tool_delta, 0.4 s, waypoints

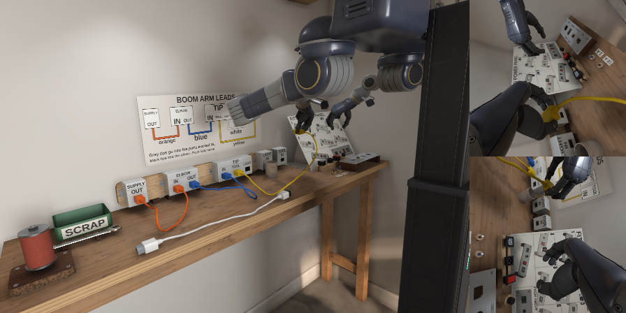R 490 157 1265, 6 88 47, -99 0 13, 38, tips 15 21 124, 24 73 125, 6 73 125, -10 40 66, -21 39 59. L 281 151 1164, -33 89 32, -69 0 -72, 26, tips 16 -27 125, 24 -67 125, 6 -68 125, -10 -43 56, -22 -42 51. Base. Camera 1250, -1 21 98, 100 6 0

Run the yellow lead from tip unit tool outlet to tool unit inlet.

R500501500500500500501t500500500i500500500m500500500r500501500l500500500 L490461554505505508486t501485496i499508498m500505498r500500500l501501501 B500500500
